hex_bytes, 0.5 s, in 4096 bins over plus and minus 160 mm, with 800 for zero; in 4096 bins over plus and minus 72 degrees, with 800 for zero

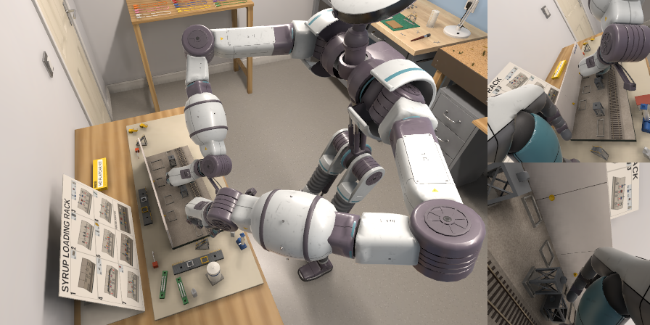R -273 1015 860, -30 70 64, -94 -8 -34, 21, tips 21 29 153, 22 87 155, 9 54 93. L -124 876 534, 0 100 0, 81 0 -59, 18, tips 22 -31 153, 23 -85 155, 9 -54 93. Base. Camera 1958, -1 74 68, 100 1 0

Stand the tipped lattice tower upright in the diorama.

8987FB86D800800800D2A800800800800800800800800800800800800800800800D82800800800800800800800800800800800800
